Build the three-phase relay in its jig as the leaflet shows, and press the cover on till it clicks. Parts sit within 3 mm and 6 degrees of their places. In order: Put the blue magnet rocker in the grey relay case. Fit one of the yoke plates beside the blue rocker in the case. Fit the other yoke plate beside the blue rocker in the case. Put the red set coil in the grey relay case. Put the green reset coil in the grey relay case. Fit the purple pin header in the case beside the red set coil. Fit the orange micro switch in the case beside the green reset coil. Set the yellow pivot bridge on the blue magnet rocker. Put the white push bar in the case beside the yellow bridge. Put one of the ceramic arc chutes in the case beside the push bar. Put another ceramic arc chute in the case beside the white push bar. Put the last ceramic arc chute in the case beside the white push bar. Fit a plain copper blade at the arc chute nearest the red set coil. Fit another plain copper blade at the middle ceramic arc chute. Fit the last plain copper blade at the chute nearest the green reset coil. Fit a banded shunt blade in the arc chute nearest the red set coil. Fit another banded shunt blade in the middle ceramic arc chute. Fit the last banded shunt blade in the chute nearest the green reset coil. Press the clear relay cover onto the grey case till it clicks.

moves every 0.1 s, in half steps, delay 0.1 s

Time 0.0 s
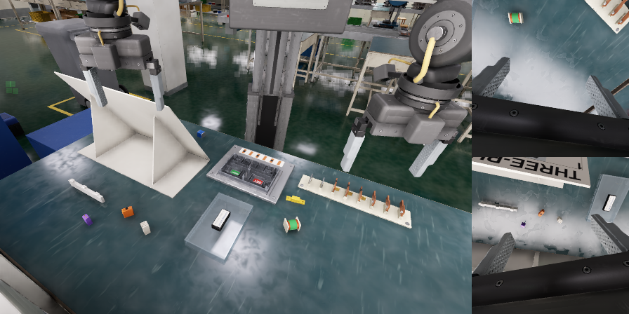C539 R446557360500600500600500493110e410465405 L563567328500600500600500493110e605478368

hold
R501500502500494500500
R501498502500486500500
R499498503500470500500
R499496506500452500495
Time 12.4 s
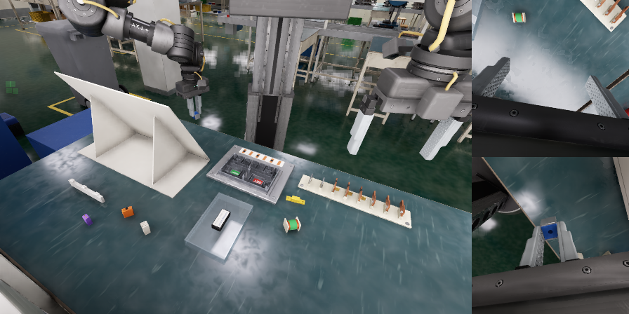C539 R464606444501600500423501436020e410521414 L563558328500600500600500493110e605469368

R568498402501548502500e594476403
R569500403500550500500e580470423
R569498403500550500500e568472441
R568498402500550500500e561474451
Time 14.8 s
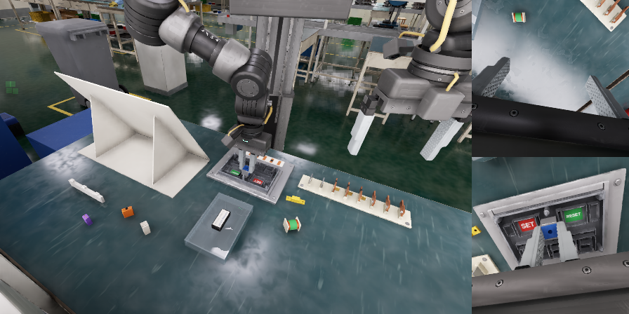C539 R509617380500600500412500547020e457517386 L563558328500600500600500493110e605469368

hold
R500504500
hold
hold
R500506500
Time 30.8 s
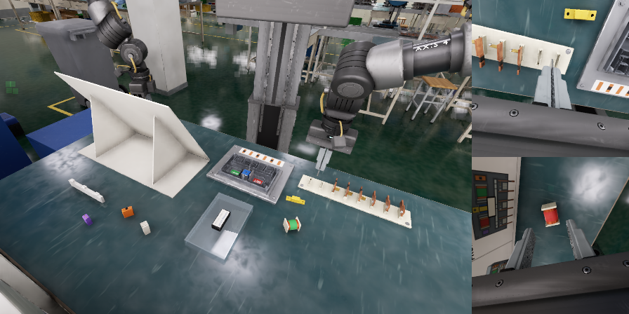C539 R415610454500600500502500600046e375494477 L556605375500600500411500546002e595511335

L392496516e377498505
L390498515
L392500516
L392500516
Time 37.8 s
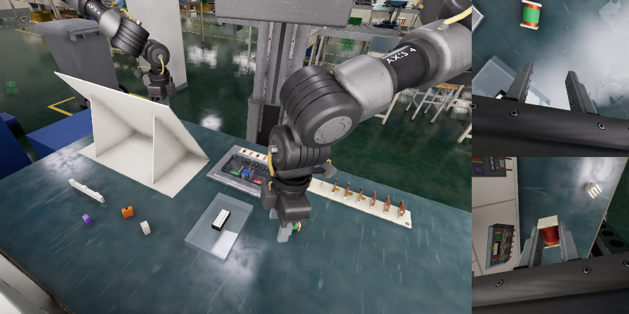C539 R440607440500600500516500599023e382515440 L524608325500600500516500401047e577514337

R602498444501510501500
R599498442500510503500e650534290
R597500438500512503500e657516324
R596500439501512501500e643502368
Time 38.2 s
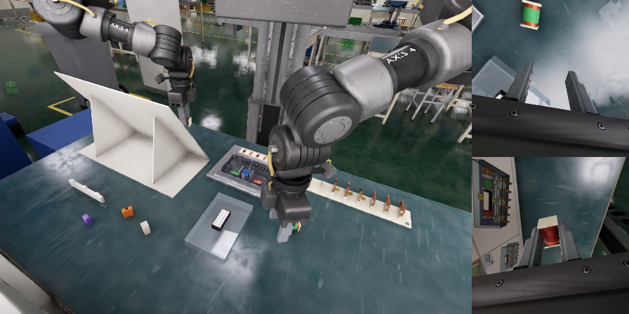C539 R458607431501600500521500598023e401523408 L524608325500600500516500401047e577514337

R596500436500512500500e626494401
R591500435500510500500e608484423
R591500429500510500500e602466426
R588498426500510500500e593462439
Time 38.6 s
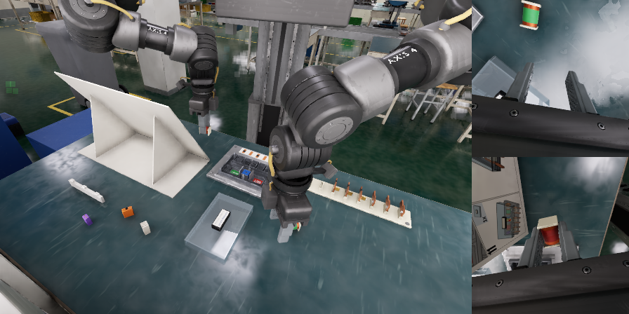C539 R479607416500600500529500596023e432520382 L524608325500600500516500401047e577514337

R585498421500510500500e574470457
R584498420501512499500e560478471
R578500417499512499500e557482477
R575500417499510499500e557484480
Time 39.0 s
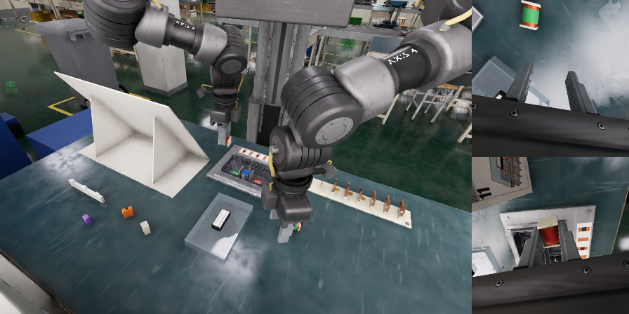C539 R496607400500600501536499593023e446515375 L524608325500600500516500401047e577514337

R575500417499508499500e559486484
R577500416499508499500
R571508421499510499500
R560518433500510500500
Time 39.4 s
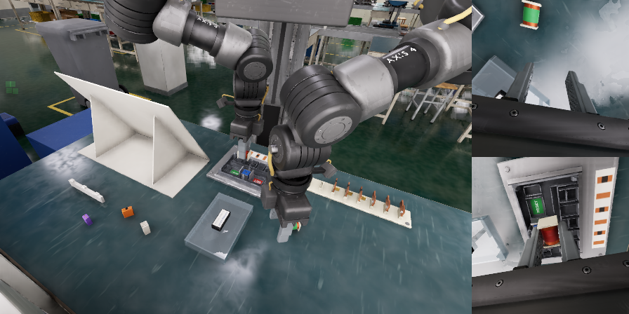C539 R511608383500600500542500591023e458513372 L524608325500600500516500401047e577514337

R540524455500508500500
R519524477499506499500e517524508
R505516494
hold
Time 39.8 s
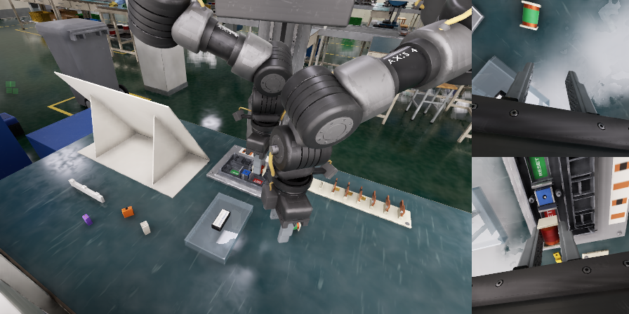C539 R518612375500600501546499589023e464515373 L524608325500600500516500401047e577514337

hold
hold
R500500500
R499506501
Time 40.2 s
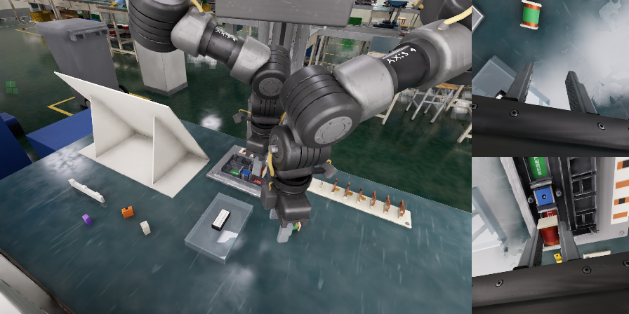C539 R518612375501600500547500589023e463516374 L524608325500600500516500401047e577514337

R497514503
R496522504
R497528503
R500526500499500501500
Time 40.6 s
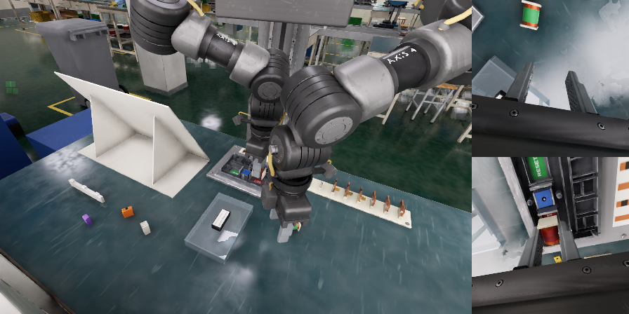C539 R518615376500600500547500588023e463518374 L524608325500600500516500401047e577514337

R501522499
R500514500
hold
hold
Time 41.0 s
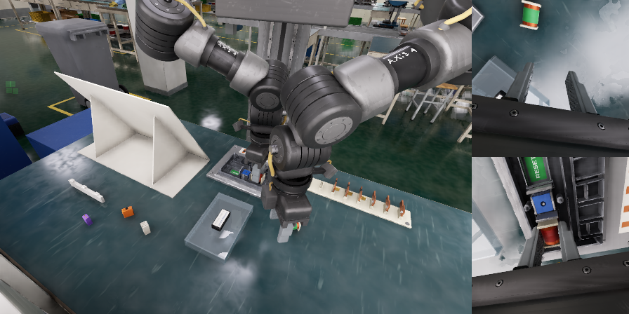C539 R518620376500600500547500588023e464521376 L524608325500600500516500401047e577514337

hold
hold
hold
hold
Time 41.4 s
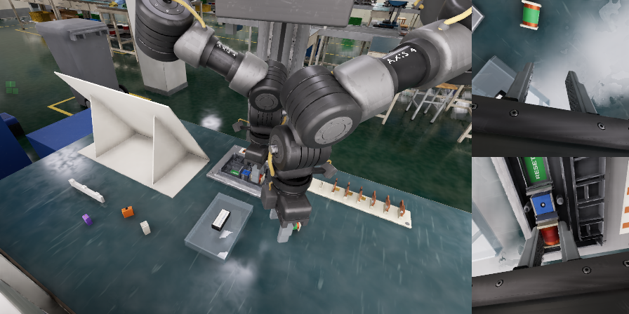C539 R517620376500600500547500588023e464521376 L524608325500600500516500401047e577514337

hold
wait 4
R500504500
R500510500
hold
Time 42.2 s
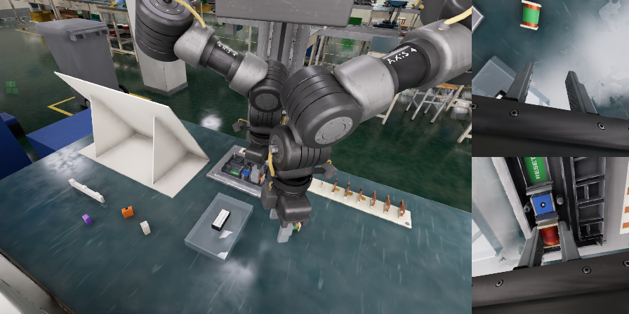C539 R517620376500600500547500588023e464522376 L524608325500600500516500401047e577514337

R501504501500500500510
R501500501500500500508
hold
R500500500
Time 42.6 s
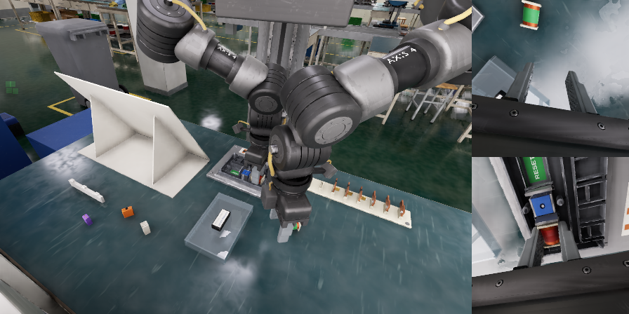C539 R517621376500600500547500588030e464522376 L524608325500600500516500401047e577514337

R500498500 L501500501
R500490500 L506500508
R500476500 L516502518
R499456499500494500500 L534508534
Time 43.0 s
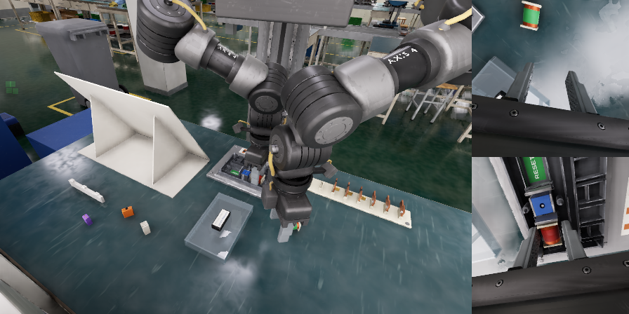C539 R518620376500600500547500588031e464521376 L524608326500600500516500401047e579515337

R491444492500486500500 L550514549
R466454469500476500500 L556524558
R437472444501470501500e447452486 L551532554
R417488425501468501500e440454491 L534534537
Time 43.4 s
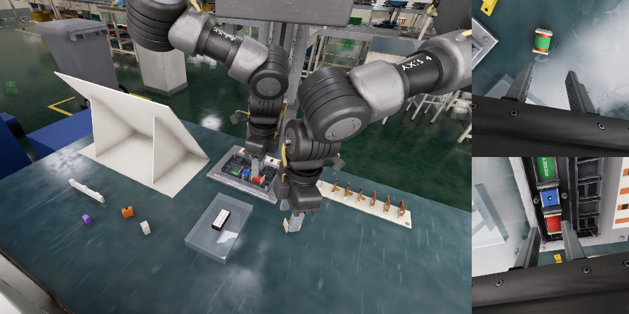C539 R515611374500600499539501592031e461515373 L532610333500600500516500401047e588518338

R413496421501470499503e442460495 L515528517
R413500421501468499500 L504516504
R414500422500468500500
R417498422499468501500
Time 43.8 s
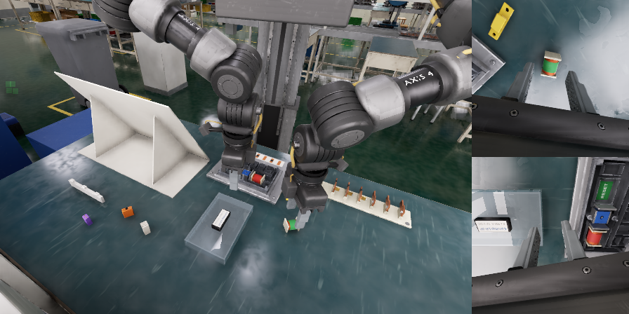C539 R499610358500600501518499598034e450507372 L537616338500600500516500401047e592522339

R415498423499468501500 L501500501
R413500426500468500500
R410500432500468500500
R403500437499466499500
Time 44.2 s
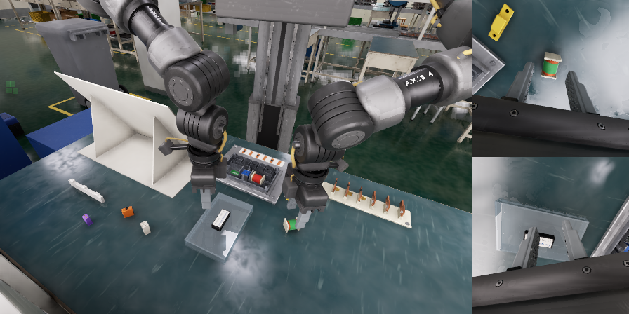C539 R479610341500600501493499600034e442502372 L537616338500600500516500401047e592522339

R401500445499464499500
R394500455500464500500
R390498468499462501503e464498512
R388498482499462501500e450504521 L500500500
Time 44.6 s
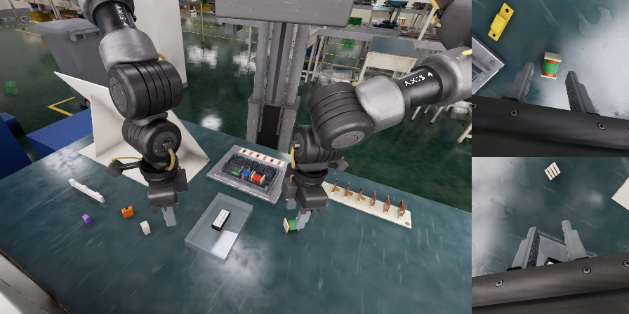C539 R462610332500600501472500596034e439501373 L537616338500600500516500401047e592522339

R385500497500460500500e443506526
R386500511500462500500e437504529
R387500521500462500500e433500533
R388502529500466500500e432500538
